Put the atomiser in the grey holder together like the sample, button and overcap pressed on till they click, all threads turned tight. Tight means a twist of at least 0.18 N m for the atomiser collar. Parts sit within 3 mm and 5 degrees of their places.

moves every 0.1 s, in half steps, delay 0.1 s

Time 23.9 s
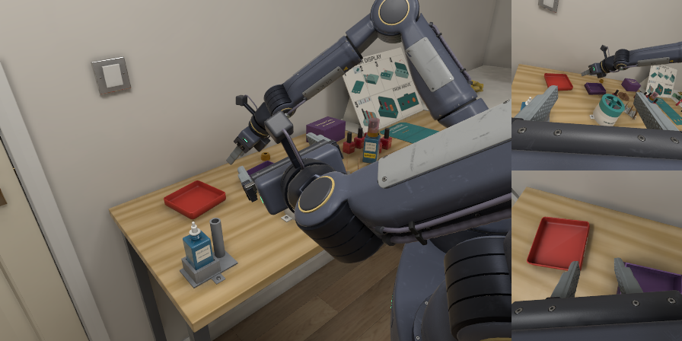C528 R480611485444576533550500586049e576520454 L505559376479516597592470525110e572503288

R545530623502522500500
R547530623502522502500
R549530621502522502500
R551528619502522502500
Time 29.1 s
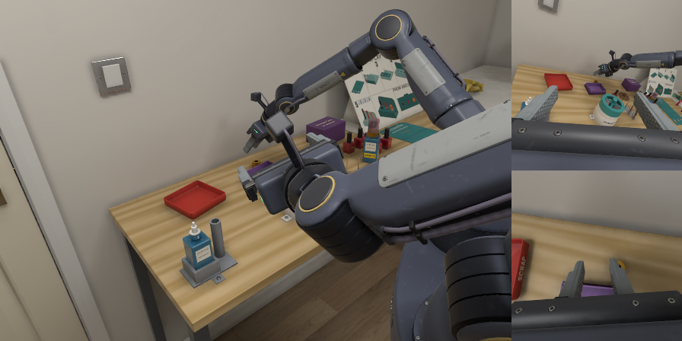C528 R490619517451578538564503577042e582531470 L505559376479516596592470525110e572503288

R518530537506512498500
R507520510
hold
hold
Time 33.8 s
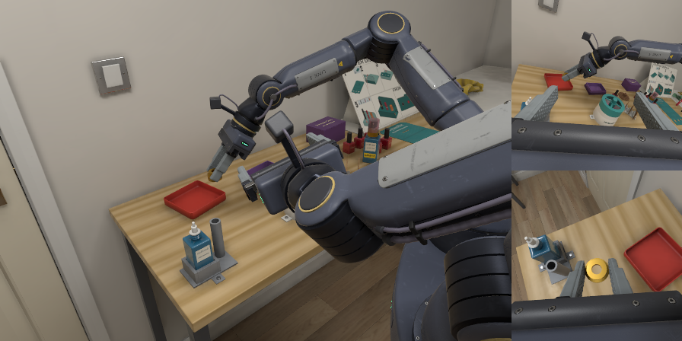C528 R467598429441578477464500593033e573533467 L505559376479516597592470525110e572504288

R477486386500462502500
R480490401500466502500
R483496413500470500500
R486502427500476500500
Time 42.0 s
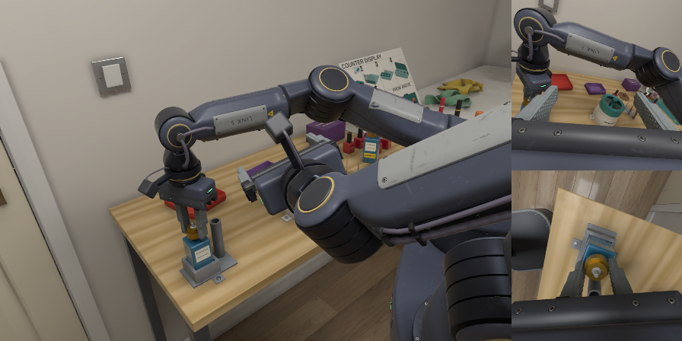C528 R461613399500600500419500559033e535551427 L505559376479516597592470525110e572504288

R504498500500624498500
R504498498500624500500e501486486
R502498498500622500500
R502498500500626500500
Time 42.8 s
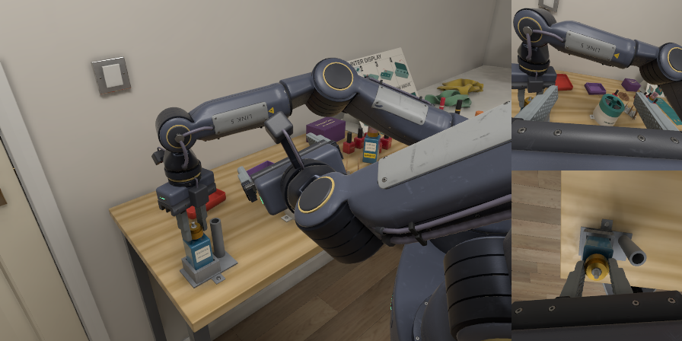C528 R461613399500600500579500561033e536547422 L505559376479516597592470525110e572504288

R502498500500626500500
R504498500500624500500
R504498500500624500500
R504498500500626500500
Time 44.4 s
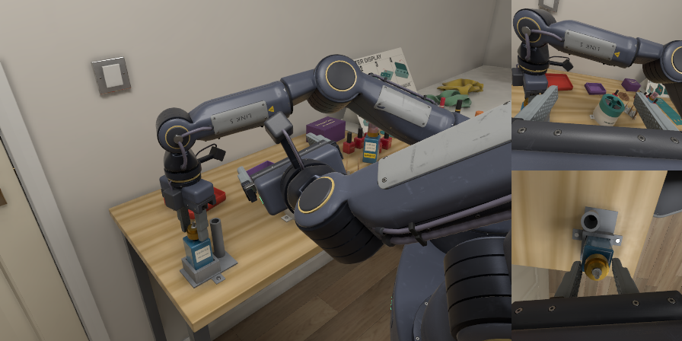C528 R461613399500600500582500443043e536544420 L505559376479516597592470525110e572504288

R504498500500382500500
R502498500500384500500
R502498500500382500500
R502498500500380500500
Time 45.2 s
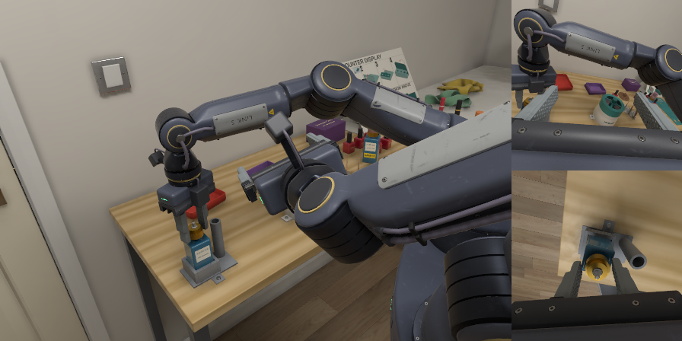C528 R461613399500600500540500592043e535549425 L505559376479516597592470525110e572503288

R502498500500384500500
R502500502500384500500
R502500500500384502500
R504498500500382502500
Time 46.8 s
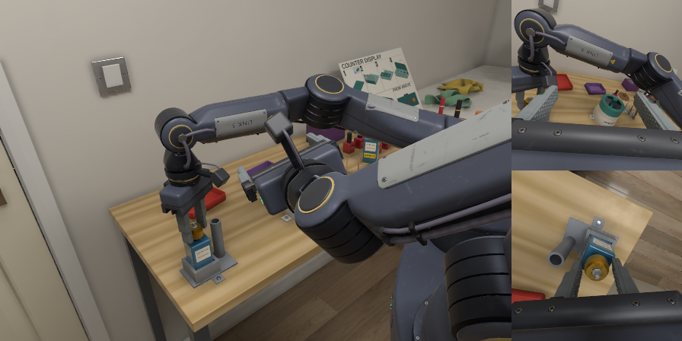C528 R461613399500600500466500406043e534556430 L505559376479516597592470525110e572503288

R504498500500418500481
R502498500500452500500
R502498500
hold
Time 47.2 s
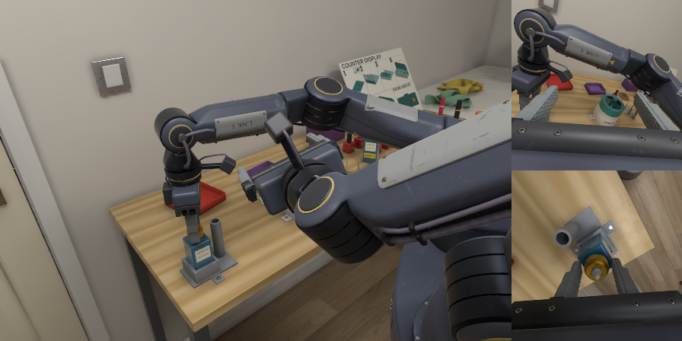C528 R461613399500600500514500401043e533557430 L505559376479516597592470525110e572503288

hold
hold
hold
hold
hold
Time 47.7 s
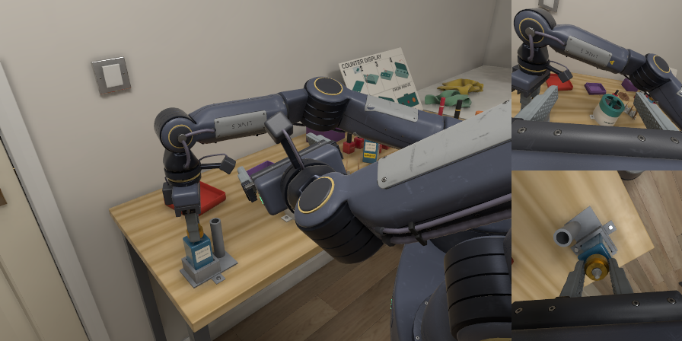C528 R461613399500600500514500401033e533557430 L505559376479516597592470525110e572503288

hold
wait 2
R502498500500530500500
R502498500500566500500
R504498500500598500500
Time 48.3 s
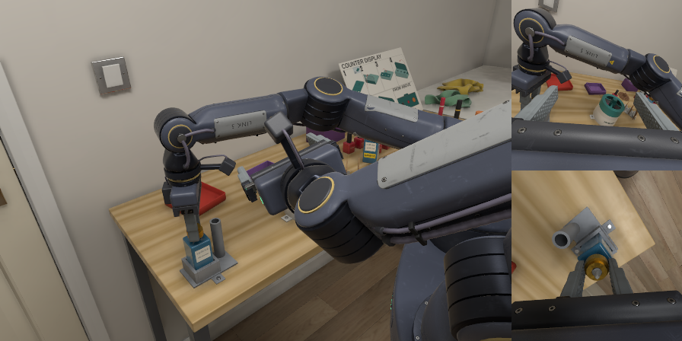C528 R461613399501600500493500400033e533557429 L505559376479516597592470525110e572503288

R504500500500614500500
R504500500500620500500
R502500500500622500500e502488492
R502500500500626500500
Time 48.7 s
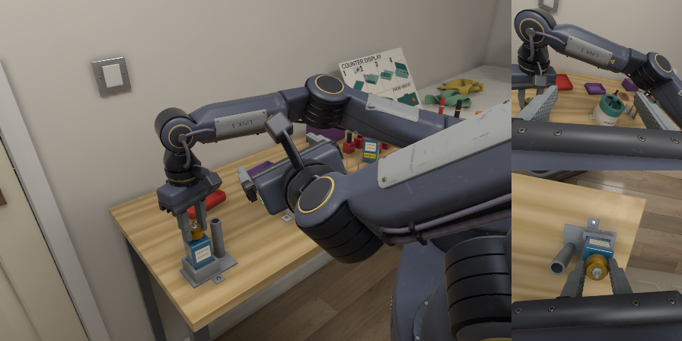C528 R461613399500600500429500430033e534556430 L505559376479516597592470525110e572503288

R502500500500628500500
R502500500500628500500
R502500498500624500500
R504498498500624500500
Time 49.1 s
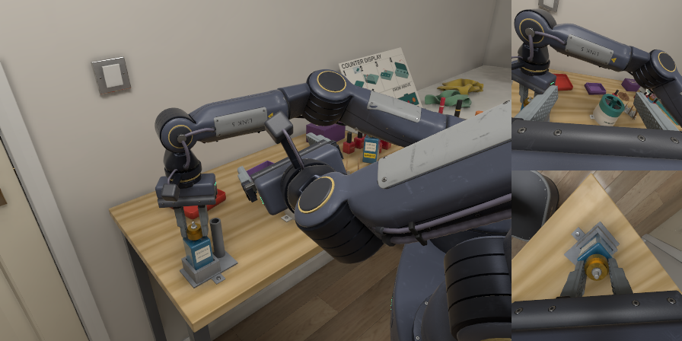C528 R461613399500600500401500511032e534553428 L505559376479516597592470525110e572503288

R504498498500624500500
R502500500500624500500
R502500500498626500500
R502500500498626500500
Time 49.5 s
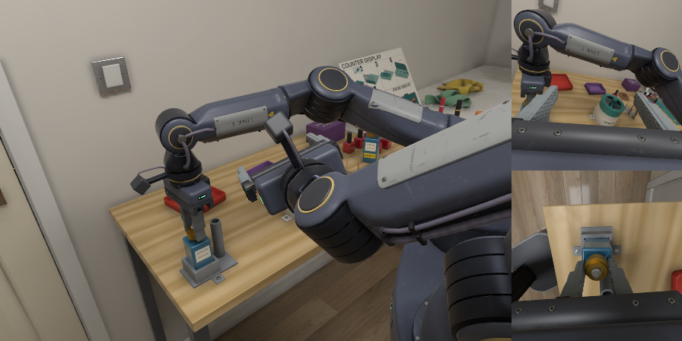C528 R461613399500600500445499584032e535551427 L505559376479516597592470525110e572503288

R502498498500626500500e503488486
R502498498500624500500
R502498498500624500500
R502498500498624500500
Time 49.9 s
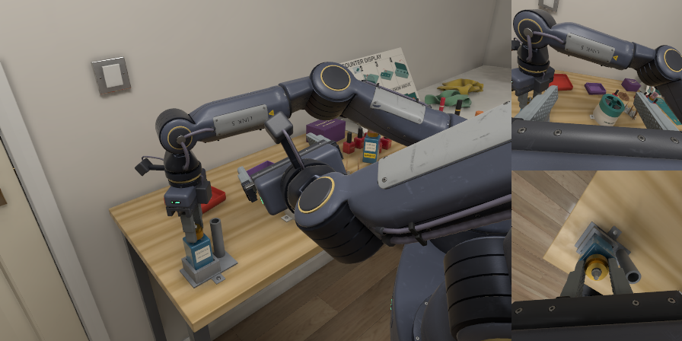C528 R461613399500600501530499595032e535549425 L505559376479516597592470525110e572504288

R502498500498624500500
R502498500500622500500
R502498500500624500500
R502498500500626500500e503488486
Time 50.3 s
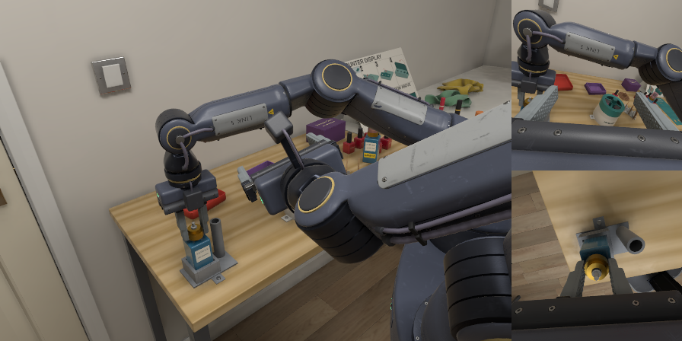C528 R461614399500600500592500538032e535548424 L505559376479516597592470525110e572504288

R504500500500626500500
R504498500500624500500
R504498500500620500500
R504498500498606500500
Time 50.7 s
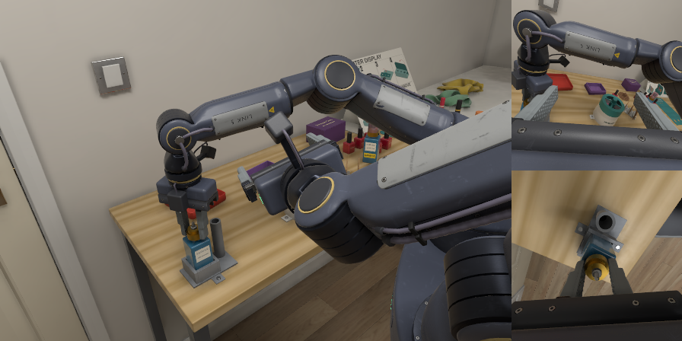C528 R461614399500600500583501444032e536545421 L505559376479516597592470525110e572503288

R504498500498588500510
R504498500500550498500
R502498500500520498500
hold
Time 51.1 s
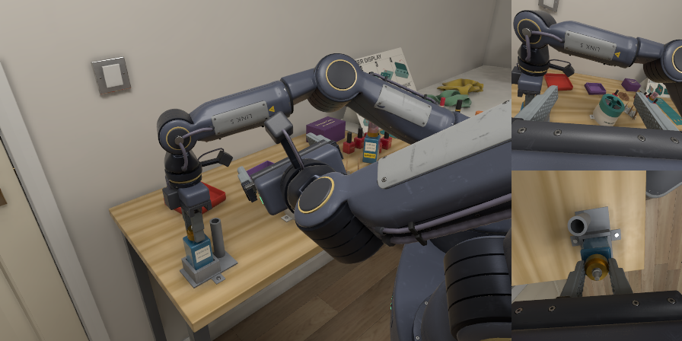C528 R461614399500600501554500416032e536544420 L505559376479516597592470525110e572503288

hold
hold
R504498500500494500500
R504498500500470500500
R502498500500440502500
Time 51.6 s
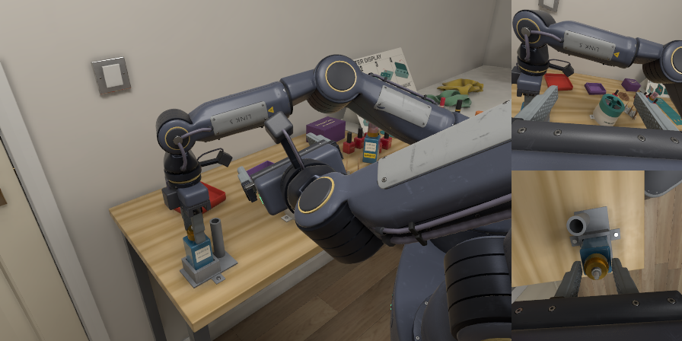C528 R461614399500600500554500416042e536544420 L505559376479516597592470525110e572503288

R502500502500410502500
R502498502500394500500e500508506
R504498502500384500500
R502498498500382500500
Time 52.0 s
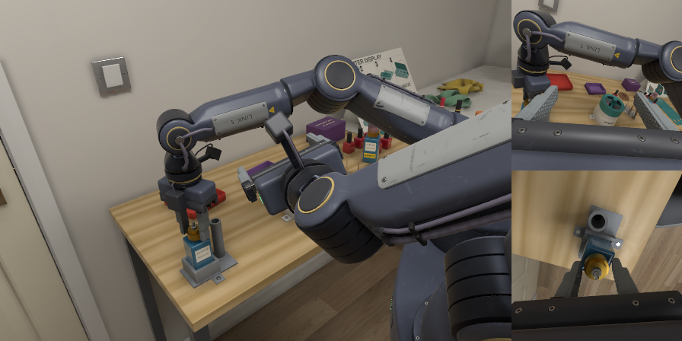C528 R461614399500600500590500457042e536545421 L505559376479516597592470525110e572503288

R502498500500382500500
R502500500500384500500
R502500502500384502500
R504498500500384502500
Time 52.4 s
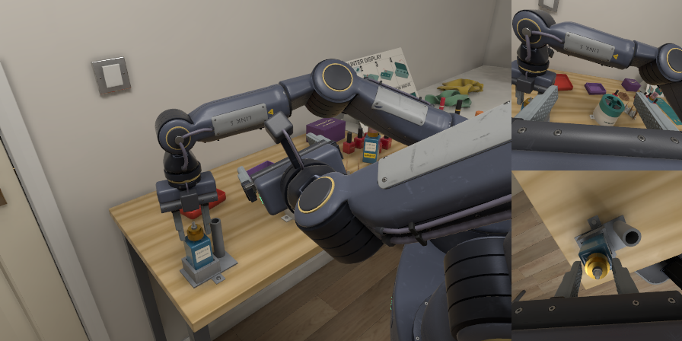C528 R461614399500600500592500538042e535548423 L505559376479516597592470525110e572503288

R502498500500384500500
R502498500500386500500
R502498502500384500500e498506504
R504498502500384500500
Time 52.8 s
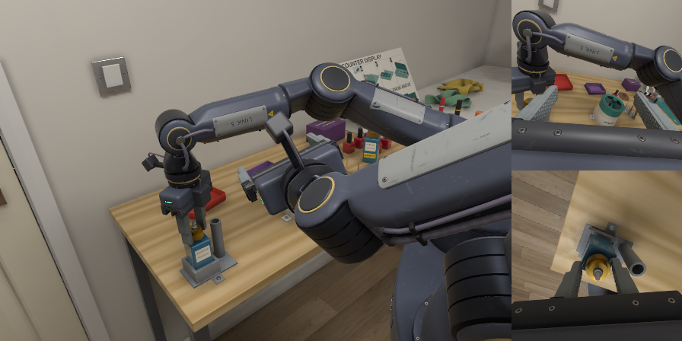C528 R461614399500600500534500594042e535550425 L505559376479516597592470525110e572503288

R504498500500382500500
R504500500498384500500
R502498500498384500500
R502498500500386502500
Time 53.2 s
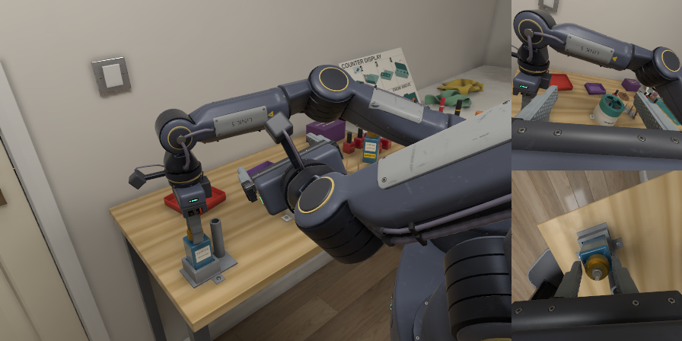C528 R461614399500600500453500588042e535551427 L505559376479516597592470525110e572503288

R502498500500382502500
R502498502500384500500
R502498500500384500500
R504500500500384500500
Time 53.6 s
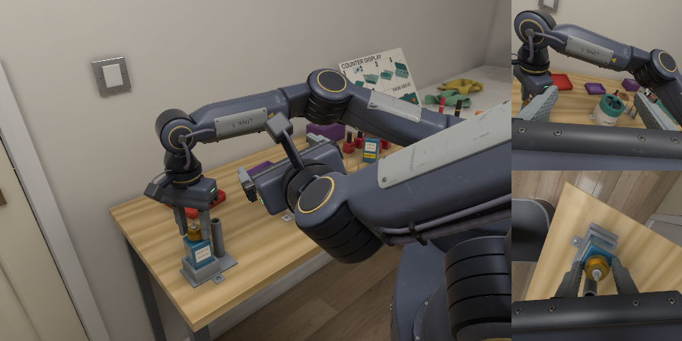C528 R461614399500600500401500516042e534554428 L505559376479516597592470525110e572503288

R504500500500400500500
R504498502500420500479
R502498500500452500500
hold
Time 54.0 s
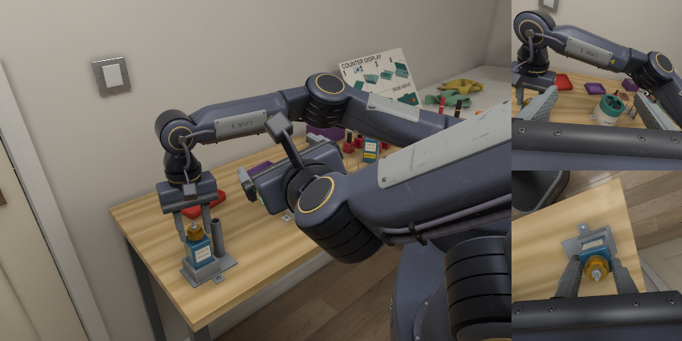C528 R462614399500600500410500457042e534555429 L505559376479516597592470525110e572503288

hold
hold
hold
hold
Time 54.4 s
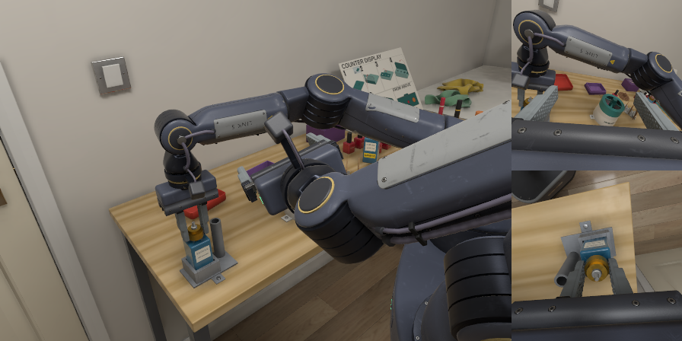C528 R461614399500600500414501450033e534555429 L505559376479516597592470525110e572503288

hold
R502498502500530500500
R502498502500564500500
R502498500500592500500e504490494
R502498500500610500500
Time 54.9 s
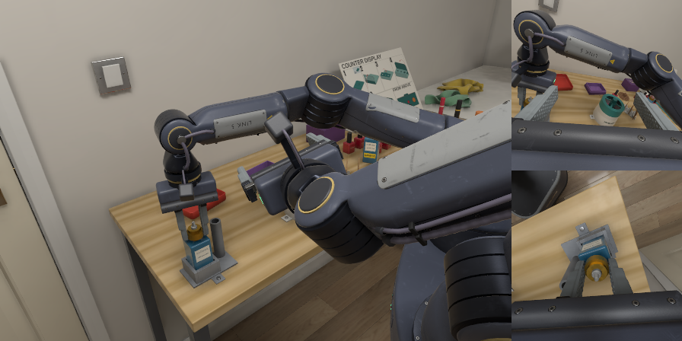C528 R461614399501600500403501477033e534555429 L505559376479516597592470525110e572503288

R504498500500616500500
R504498500500618500500
R504498500500620500500
R504498500500616500500
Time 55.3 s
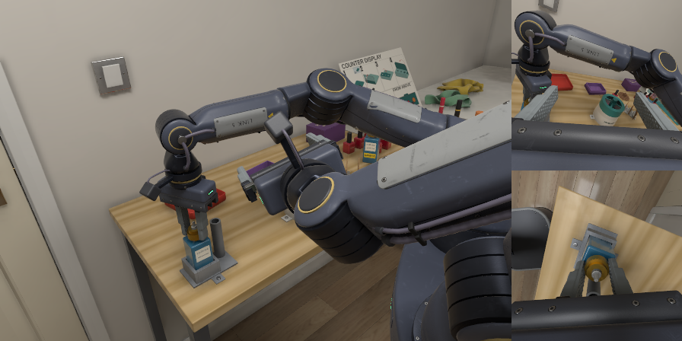C528 R461614399500600500416500555033e534553428 L505559376479516597592470525110e572503288

R504498500500620498500
R504498500500618498500
R502498498500620500500e501488486
R502498498500618500500
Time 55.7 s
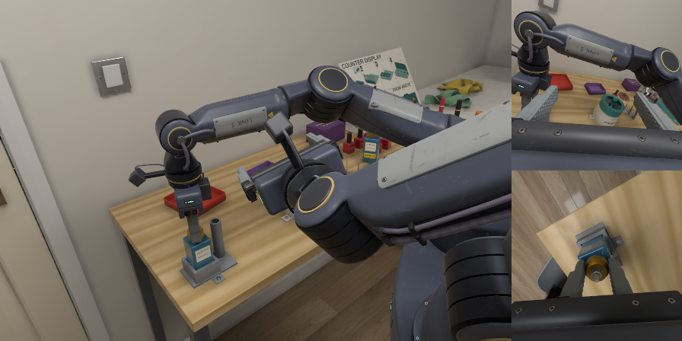C528 R461614399500600500485500599033e535551427 L505559376479516597592470525110e572503288

R502498500500618500500
R504498500500620500500
R504498500500620500500
R504498500500618500500
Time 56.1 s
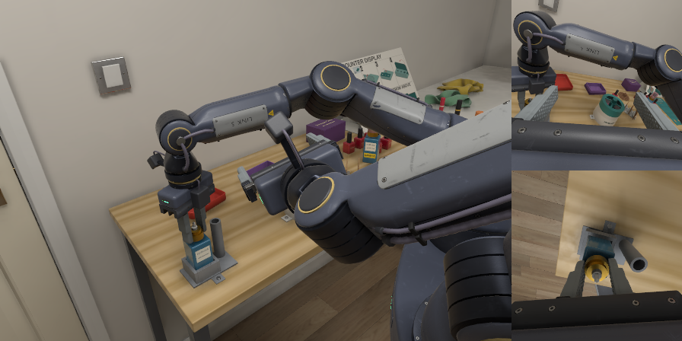C528 R461614399500600500564500577033e535549425 L505559376479516597592470525110e572503288

R502498500500620500500
R502498500500616500500
R502498500500592500500
R502498500498566500500e503492490
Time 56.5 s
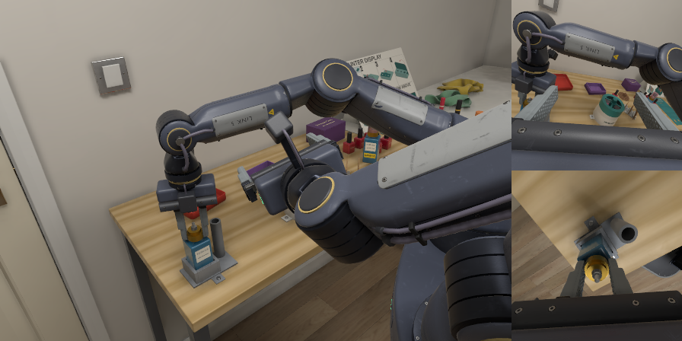C528 R461614399500600501600500506032e535547423 L505559376479516597592470525110e572503288

R502498500498544500500
R504498500500530500500
R504498500500524500500
R504498500500520500500
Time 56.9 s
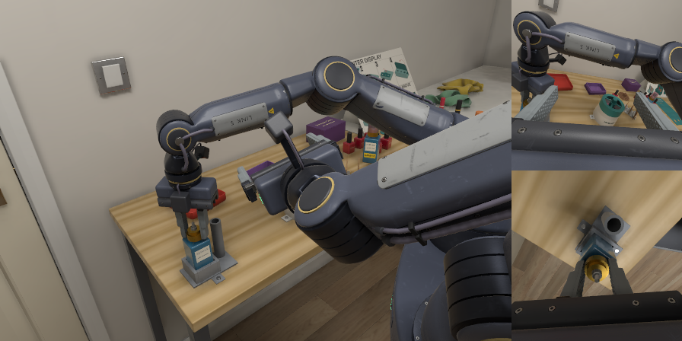C528 R461614399500600500597500476032e536546422 L505559376479516597592470525110e572503288

R502498500500518500500
R502498500500518500500
R502498500500518500500
R502498500500518500500
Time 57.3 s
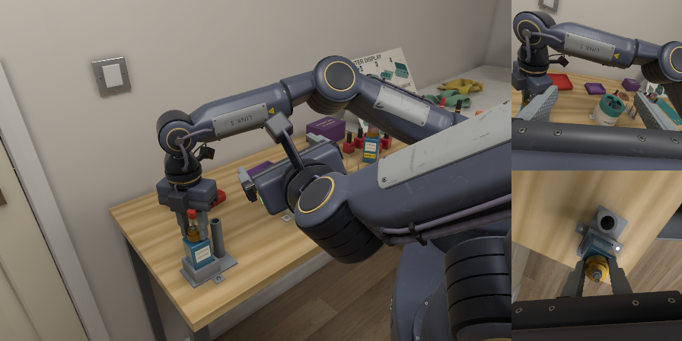C528 R461614399500600500593500464032e536545421 L505559376479516597592470525110e572503288

R502498500500518500500
R504498500500520500500
R504498500500520500500
R502498500498520500500
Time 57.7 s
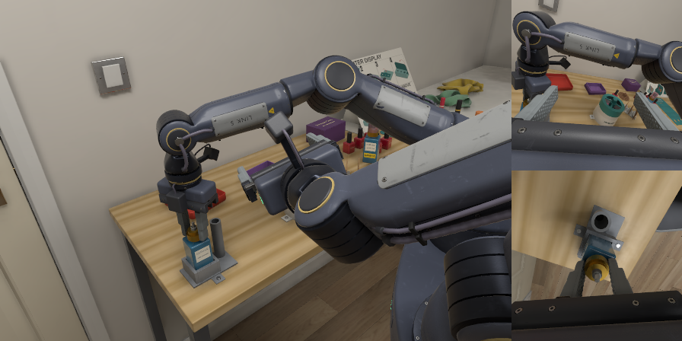C528 R461614399500600501587500451033e536545421 L505559376479516597592470525110e572503288

R502498500498516500500
R502498500500510500500
R502498500500508500500
R502498500500508500500
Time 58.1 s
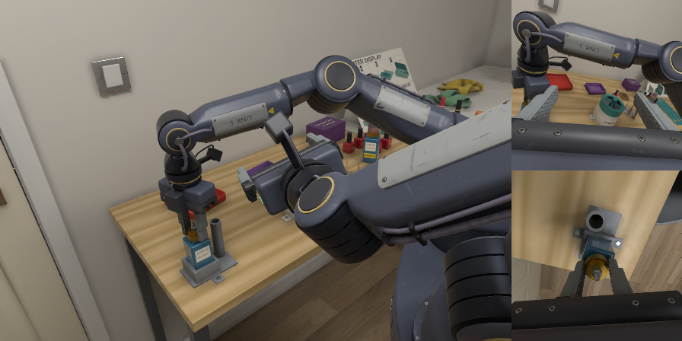C528 R461614399500600500583500445033e536545421 L505559376479516597592470525110e572503288

R504498500500508500500
R504498502500508500500
R504498500500512500500
R504498500500516500500
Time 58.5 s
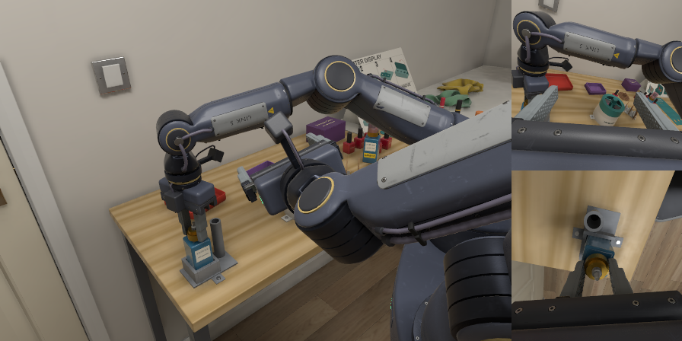C528 R461614399500600500580500440033e536545420 L505559376479516597592470525110e572503288

R504498500500518500500
R504498500500518500500
R504498500500520500500
R502498500500520500500
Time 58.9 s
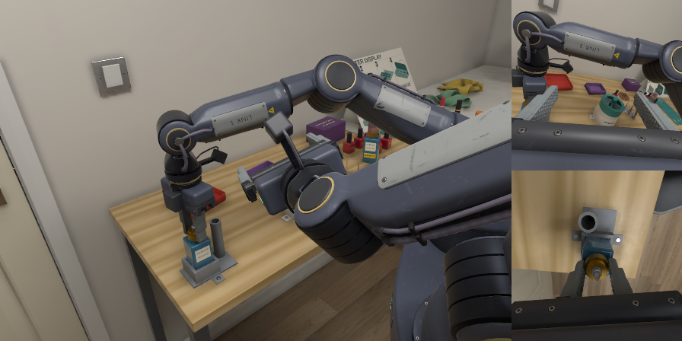C528 R461614399500600500572500431033e536545420 L505559376479516597592470525110e572503288

R502498500500520500500
R502498500500518500500
R504498500500520500500
R502498500500500500500
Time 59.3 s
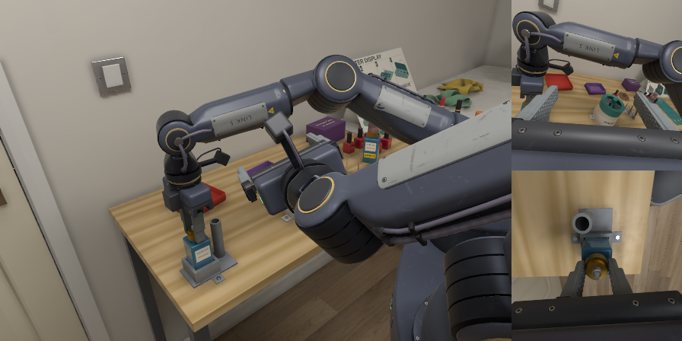C528 R461614399500600500561500421032e536544420 L505559376479516597592470525110e572503288

hold
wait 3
R504498502500500500517
hold
hold
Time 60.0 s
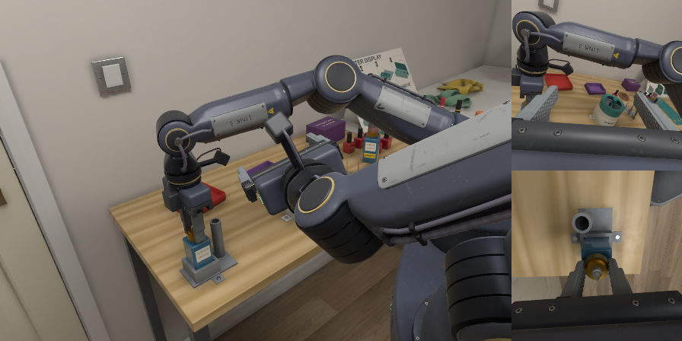C528 R461614399500600500564500423032e536545420 L505559376479516597592470525110e572503288

hold
R502498500
hold
hold
R504474502
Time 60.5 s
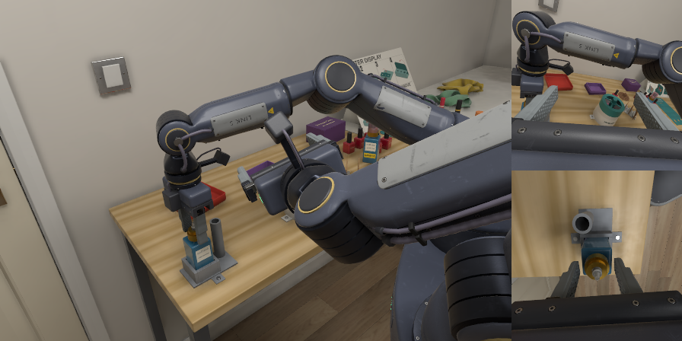C528 R461614399500600500564500423049e536545420 L505559376479516597592470525110e572503288

R510448509500498500500
R528426530502498498500
R553430553506496496500
R577440581508496494500
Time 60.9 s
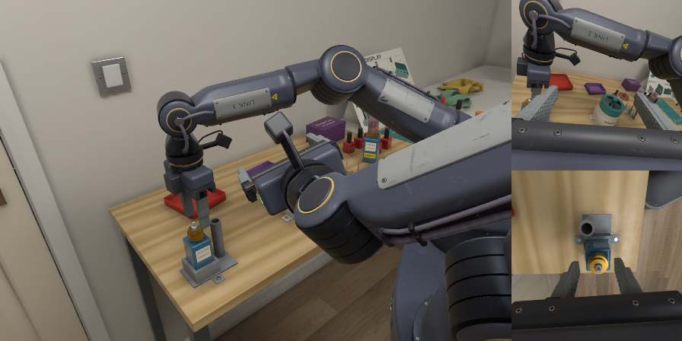C528 R465604403501600502565500424049e538541421 L505559376479516597592470525110e572503288

R593460592510494493491
R600480598510494493500
R604490598510494493500
R607498595511494491500
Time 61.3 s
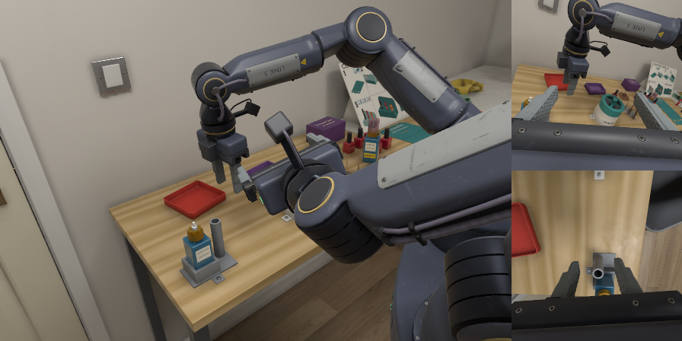C528 R486597423505599509568503427040e557523437 L505559376480516597592470525110e572503288

R609502593511494491500
R609506589511494491500
R609508587510496493500
R613512583511496491500
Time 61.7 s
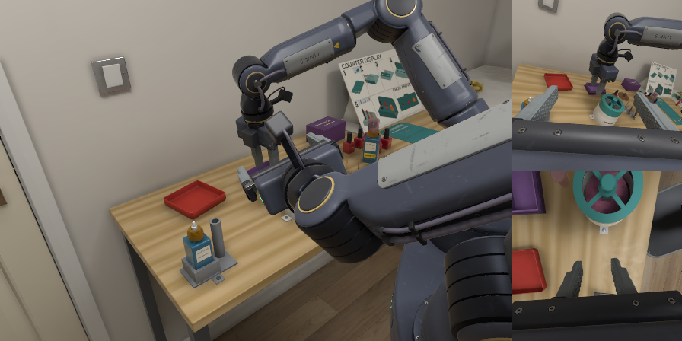C528 R508598442511598517571504430040e574515445 L505559376480516597592470525110e572503288

R615514583511494491500
R614516577509494490500
R614516577509494490500
R618518573511494491500
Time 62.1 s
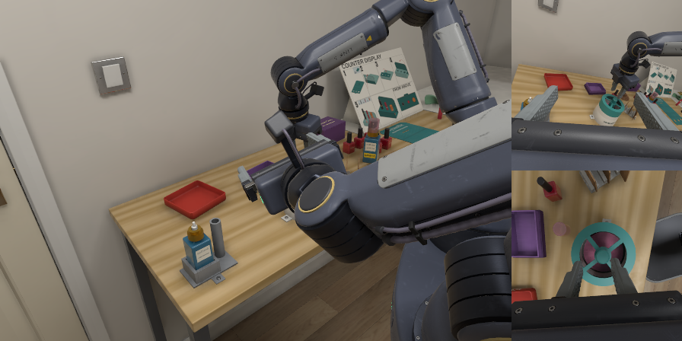C528 R528601456515596523574504433040e587510447 L505559376480516597592470525110e572503288

R618520571511494491500
R620522569511496491500
R620524567511496491500
R622524565511494491500
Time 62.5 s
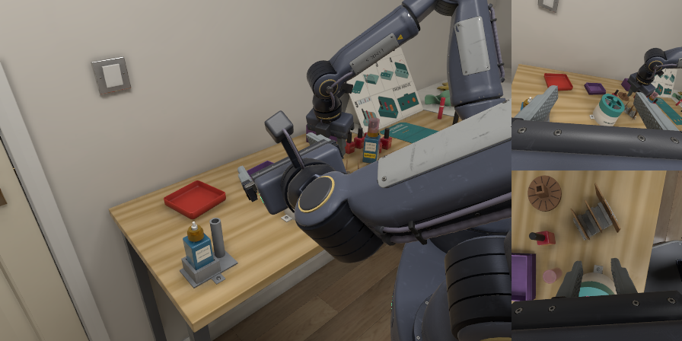C528 R552606471520593530577504436040e602506446 L505559376480516597592470525110e571503288

R621524561509494490500
R623526559511494491500
R623528557511496491500
R623530555511496491500
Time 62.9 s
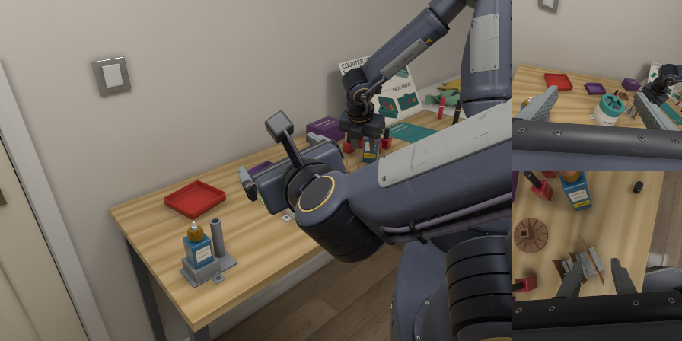C528 R577611484525589538580504440040e614504443 L505559376480516597592470525110e571503288

R623530553511494491500
R623532551511494489500
R619532547511496489500
R614532545509496490500
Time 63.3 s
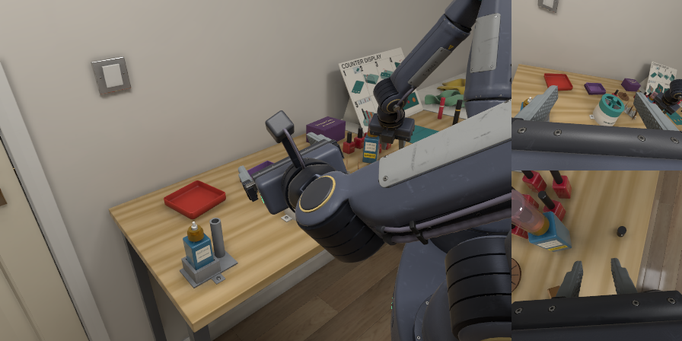C528 R603618495529585544582502443040e619504441 L505559376480516597592470525110e572503288

R602530538508496492500
R576522529506496492500
R547514517
R521506509
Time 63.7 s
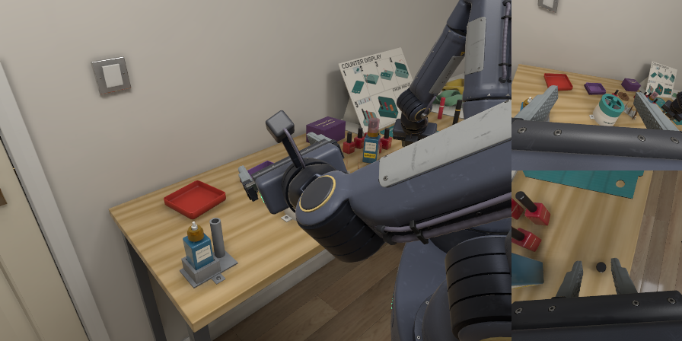C528 R621624502533581549584500445040e619505444 L505559376479516597592470525110e572503288

hold
R500498500502500500500
hold
hold
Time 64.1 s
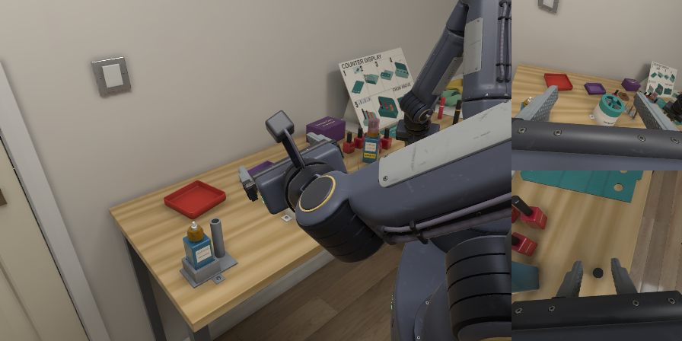C528 R623624502533580550584500445040e618506445 L505559376479516597592470525110e572503288

hold
hold
hold
R500500498
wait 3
R500520500
